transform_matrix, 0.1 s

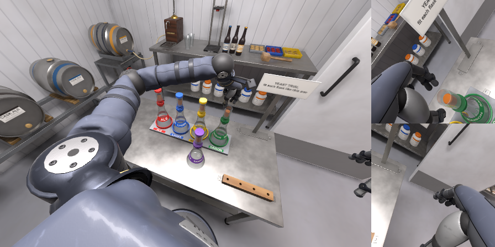R 499 -239 341, 0 0 -100, 100 0 0, 96, tips 15 -12 123, 21 106 124, 4 106 125, -13 107 122, -28 104 102. L 590 175 316, 0 1 -100, -98 19 0, 42, tips 15 -18 124, 24 -76 125, 7 -76 126, -10 -40 66, -21 -39 59. Head 39 48. Camera 112 49 682, 52 42 -75, 63 -78 0
right matrix: 0.000 1.000 -0.001 0.499 1.000 0.000 0.000 -0.239 0.000 -0.001 -1.000 0.341; gripper: 0.096; thumb: 0.015 -0.012 0.123; index: 0.021 0.106 0.124; middle: 0.004 0.106 0.125; ring: -0.013 0.107 0.122; little: -0.028 0.104 0.102
left matrix: -0.186 -0.983 0.002 0.590 -0.983 0.186 0.007 0.175 -0.007 0.000 -1.000 0.316; gripper: 0.042; thumb: 0.015 -0.018 0.124; index: 0.024 -0.076 0.125; middle: 0.007 -0.076 0.126; ring: -0.010 -0.040 0.066; little: -0.021 -0.039 0.059
head: 0.679 0.846

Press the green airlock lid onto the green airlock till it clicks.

right matrix: 0.000 1.000 0.000 0.499 1.000 0.000 0.000 -0.239 0.000 0.000 -1.000 0.342
left matrix: -0.151 -0.988 0.001 0.566 -0.988 0.151 0.007 0.205 -0.007 0.000 -1.000 0.336; gripper: 0.055; thumb: 0.015 -0.011 0.124; index: 0.024 -0.082 0.125; middle: 0.007 -0.082 0.126; little: -0.022 -0.039 0.059
head: 0.682 0.845
